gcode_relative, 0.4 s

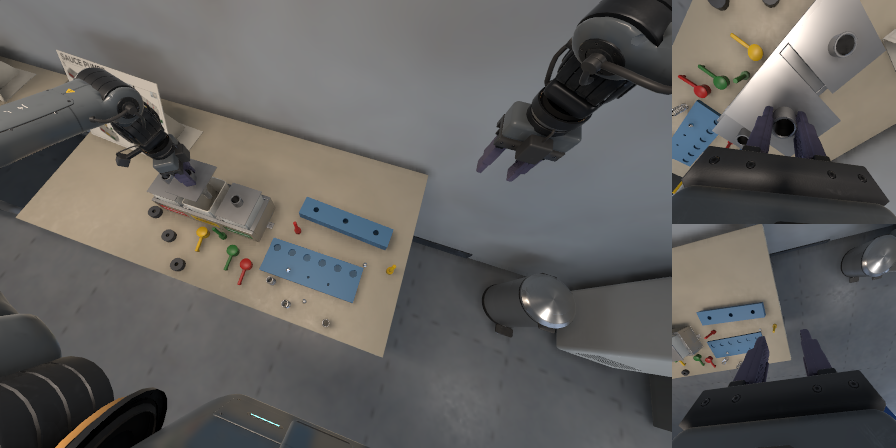R 570 -181 459, 1 0 -100, -2 -100 0, 46. L 453 552 225, 0 -1 -100, 83 55 0, 31. Base. Head 19 69. Camera 213 18 867, 34 12 -93, 32 -95 0

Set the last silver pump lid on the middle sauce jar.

T2 G91 G1 X-0.4 Y0.3 Z-9.1 A0.0 B0.0 C0.0 S22.2
